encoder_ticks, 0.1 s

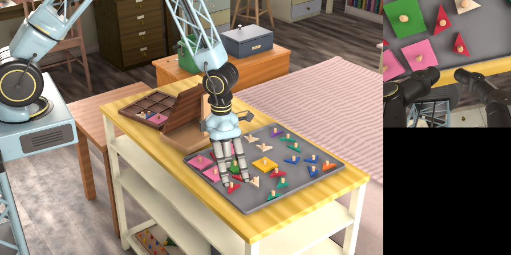R joints 5 41 -21 120 32 26 48, 566 -215 97, 0 0 -100, -16 -99 0, 20, tips 0 -23 176, 30 126 156, 0 21 178, -30 126 156. Torso joints 575. Base. Camera -34 -1352 983, 35 79 -51, 90 -43 -4
2103,2509,1804,3408,2414,2343,2597,20,0,-23,176,30,126,156,0,21,178,-30,126,156,575,0,0,2048

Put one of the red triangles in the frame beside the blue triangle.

2137,2547,1823,3373,2425,2331,2575,20,0,-23,176,30,128,154,0,21,178,-30,128,153,575,0,0,2048
